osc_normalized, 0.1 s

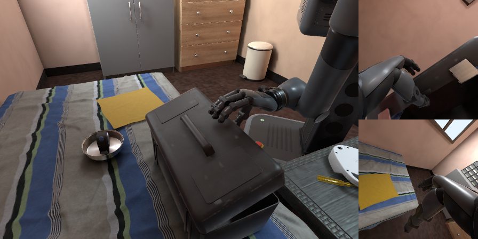R 606 3 482, 0 0 -100, 100 0 0, 96, tips 17 -13 122, 29 106 123, 6 107 125, -18 107 121. L 281 508 228, 55 51 -67, -46 -48 -74, 76, tips 16 1 123, 28 -91 125, 6 -91 125, -17 -91 121. Camera 217 972 543, 32 -76 -57, -92 -39 0

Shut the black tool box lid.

[0.000, 0.000, 0.000, 0.000, 0.000, 0.000, -1.00, 0.000, 0.000, 0.000, 0.000, 0.000, 0.000, 0.000, 0.000, 0.000, 0.000, 0.000, 0.000, -0.026, -0.031, -0.077, 0.026, -0.018, 0.002, -0.64, -0.001, 0.006, 0.000, 0.001, -0.006, -0.001, 0.000, -0.009, 0.000, 0.000, 0.000, 0.000]
